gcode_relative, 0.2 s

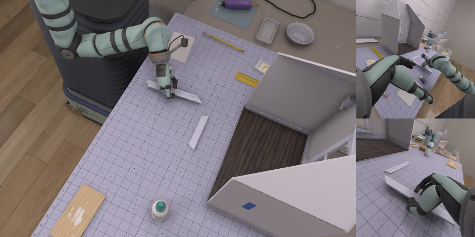R 444 -227 24, 46 10 -88, 21 -98 0, 9, tips 15 23 91, 15 53 92, 5 37 57. L 336 49 203, -46 -73 -51, -86 51 5, 81, tips 13 10 103, 18 -89 104, 3 -89 105. Camera 595 -707 834, -11 44 -89, 90 42 10

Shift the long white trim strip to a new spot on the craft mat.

T1 G91 G1 X-0.3 Y0.6 Z6.6 A0.0 B0.0 C0.0 S5.1
